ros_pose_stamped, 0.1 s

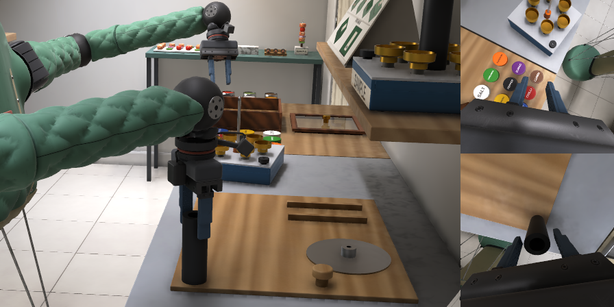R 601 -362 114, 0 0 -100, 50 -87 0, 64. L 571 599 198, 12 -47 -88, -97 -25 1, 37. Base. Camera 712 -1442 547, -5 96 -27, 100 6 3
right_pose: {position: {x: 0.6006, y: -0.3615, z: 0.1140}, orientation: {x: -0.966, y: -0.259, z: -0.001, w: 0.002}}
right_gripper: {position: 0.0636}
left_pose: {position: {x: 0.5710, y: 0.5990, z: 0.1976}, orientation: {x: 0.767, y: -0.592, z: 0.194, w: 0.154}}
left_gripper: {position: 0.0366}
base: {forward: 0.0000, left: 0.0000, turn_left: 0.000}

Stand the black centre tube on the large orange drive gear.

right_pose: {position: {x: 0.6006, y: -0.3608, z: 0.1149}, orientation: {x: -0.966, y: -0.259, z: -0.001, w: 0.002}}
right_gripper: {position: 0.0316}
left_pose: {position: {x: 0.5709, y: 0.5992, z: 0.1976}, orientation: {x: 0.767, y: -0.592, z: 0.194, w: 0.154}}
base: {forward: 0.0001, left: 0.0000, turn_left: 0.000}
